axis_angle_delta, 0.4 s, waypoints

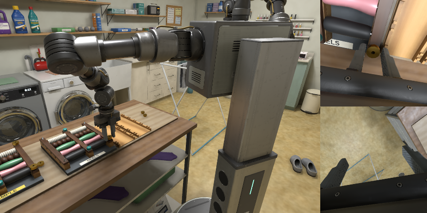R 339 -187 453, 0 0 -100, 0 100 0, 110. L 217 521 78, 0 0 -100, 46 -89 0, 31. Base. Camera -610 589 582, 85 -34 -40, -36 -93 1

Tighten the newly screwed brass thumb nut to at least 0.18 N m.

right position: 0.0 0.0 0.0
left position: 0.0 0.1 -0.1; rotation: 0.00 0.00 1.00 58.3
base: 0.0 0.0 0.0
